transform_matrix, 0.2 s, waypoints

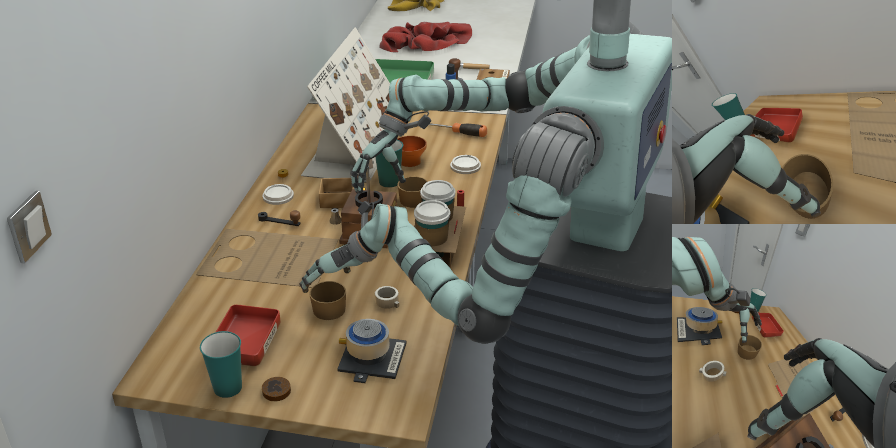R 461 -8 204, -23 21 -95, 67 74 0, 81, tips 13 -11 103, 18 89 104, 4 89 105. L 483 214 95, 42 -27 -87, -55 -84 -1, 81, tips 13 11 103, 18 -89 104, 3 -89 105. Base. Camera -322 1490 1182, 44 -72 -54, -87 -48 -6
right matrix: -0.704 0.671 -0.231 0.461 0.636 0.741 0.214 -0.008 0.315 0.004 -0.949 0.204; gripper: 0.081; thumb: 0.013 -0.011 0.103; index: 0.018 0.089 0.104; middle: 0.004 0.089 0.105
left matrix: 0.724 -0.547 0.421 0.483 -0.479 -0.837 -0.265 0.214 0.497 -0.009 -0.868 0.095; gripper: 0.081; thumb: 0.013 0.011 0.103; index: 0.018 -0.089 0.104; middle: 0.003 -0.089 0.105
base: 0.000 0.000 0.000

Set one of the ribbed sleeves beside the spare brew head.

right matrix: -0.704 0.672 -0.231 0.462 0.637 0.741 0.215 -0.008 0.315 0.004 -0.949 0.205
left matrix: 0.719 -0.557 0.416 0.481 -0.485 -0.831 -0.274 0.207 0.498 -0.005 -0.867 0.090
